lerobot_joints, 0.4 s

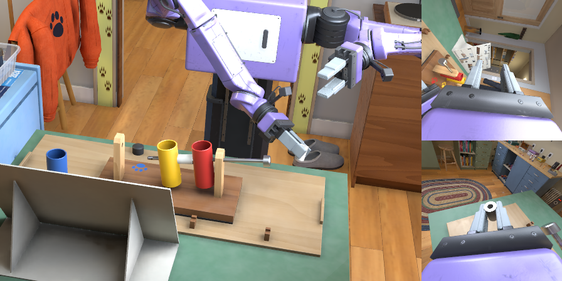R joints 127 -10 43 106 -19 43 117, 487 194 139, 55 75 -36, 82 -41 41, 22. L joints 80 88 116 131 70 29 103, 533 218 356, 82 -55 -19, 13 -14 98, 42. Torso joints 768. Base. Camera 1998 94 1066, -85 -7 -52, -13 99 7
{"right_j1.pos": 127.4, "right_j2.pos": -10.4, "right_j3.pos": 43.2, "right_j4.pos": 105.7, "right_j5.pos": -19.2, "right_j6.pos": 43.0, "right_j7.pos": 117.3, "right_grip.pos": 24, "left_j1.pos": 80.0, "left_j2.pos": 88.2, "left_j3.pos": 116.0, "left_j4.pos": 130.7, "left_j5.pos": 69.9, "left_j6.pos": 28.9, "left_j7.pos": 103.1, "left_grip.pos": 44, "t1.pos": 767.8, "forward.pos": 0.0, "left.pos": 0.0, "turn_left.pos": 0.0}

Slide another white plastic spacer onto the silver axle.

{"right_j1.pos": 144.5, "right_j2.pos": -11.3, "right_j3.pos": 36.5, "right_j4.pos": 117.7, "right_j5.pos": -23.2, "right_j6.pos": 49.5, "right_j7.pos": 94.6, "right_grip.pos": 14, "left_j1.pos": 80.0, "left_j2.pos": 88.2, "left_j3.pos": 116.0, "left_j4.pos": 130.8, "left_j5.pos": 69.8, "left_j6.pos": 29.0, "left_j7.pos": 103.2, "left_grip.pos": 44, "t1.pos": 767.9, "forward.pos": 0.1, "left.pos": 0.0, "turn_left.pos": 0.0}
